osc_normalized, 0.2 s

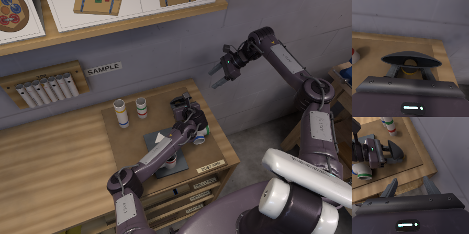R 662 -284 126, 19 61 -77, 96 -29 0, 70. L 653 -118 31, 84 -2 -55, -2 -100 0, 53. Base. Camera 51 187 921, 51 -25 -83, -39 -92 3

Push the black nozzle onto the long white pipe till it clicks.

[0.000, 0.000, 0.000, 0.000, 0.000, 0.000, -0.27, 0.002, -0.003, 0.068, 0.000, -0.003, -0.007, 0.21, 0.000, 0.000, 0.000]
